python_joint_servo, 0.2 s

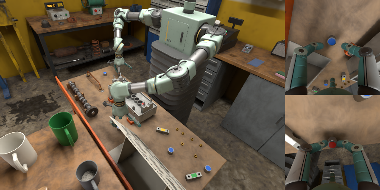R joints 67 79 -113 124 -142 67 -13, 274 -399 28, 0 0 -100, -62 -79 1, 87, tips 0 -22 147, 17 12 147, -98 56 127. L joints 78 15 -103 63 -117 84 -93, 587 104 71, -1 0 -100, -46 -89 0, 106, tips 0 35 147, 31 -18 146, -97 -56 127. Torso joints 498. Base. Camera 885 609 780, -50 -57 -65, -77 63 5
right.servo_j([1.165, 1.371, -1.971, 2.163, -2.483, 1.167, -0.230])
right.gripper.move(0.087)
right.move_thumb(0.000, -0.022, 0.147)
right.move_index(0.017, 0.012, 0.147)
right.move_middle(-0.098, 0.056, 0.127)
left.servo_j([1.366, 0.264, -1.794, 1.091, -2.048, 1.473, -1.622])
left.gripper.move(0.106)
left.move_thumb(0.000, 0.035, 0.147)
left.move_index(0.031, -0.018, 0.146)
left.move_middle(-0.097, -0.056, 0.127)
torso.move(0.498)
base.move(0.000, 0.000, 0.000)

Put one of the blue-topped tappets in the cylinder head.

right.gripper.move(0.072)
right.move_thumb(0.000, -0.016, 0.146)
right.move_index(0.013, 0.005, 0.144)
left.gripper.move(0.107)
left.move_middle(-0.098, -0.056, 0.127)
